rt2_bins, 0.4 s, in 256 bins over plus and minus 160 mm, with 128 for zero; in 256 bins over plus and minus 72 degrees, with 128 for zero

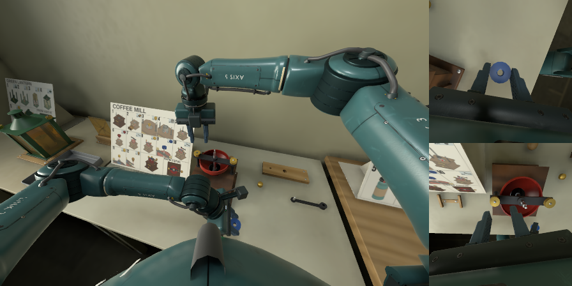R 486 38 252, 2 -1 -100, -4 -100 1, 35. L 281 -70 74, -5 -50 -87, -99 11 0, 36. Base. Head -2 41. Camera 113 -2 558, 75 -2 -66, -3 -100 0

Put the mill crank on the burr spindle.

0 111 62 122 128 118 94 163 130 143 199 128 129 148 253 128 128 128 128 128
